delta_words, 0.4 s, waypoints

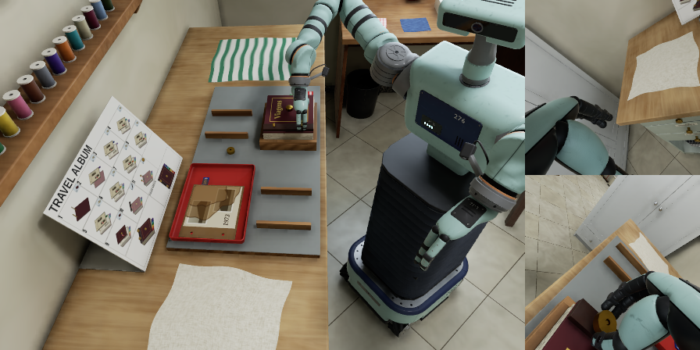R 62 785 902, 0 100 0, -15 -1 -99, 24, tips 11 21 105, 21 58 106, 5 58 105. L 262 593 337, 0 100 0, 83 0 56, 81, tips 13 10 103, 18 -89 104, 3 -90 105. Base. Camera 1798, -6 75 66, 100 8 0

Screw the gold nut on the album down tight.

R left 1 down 1 away 1 ccw 44 open 12t502494500i499505500m500506500 L left 1 B500500500
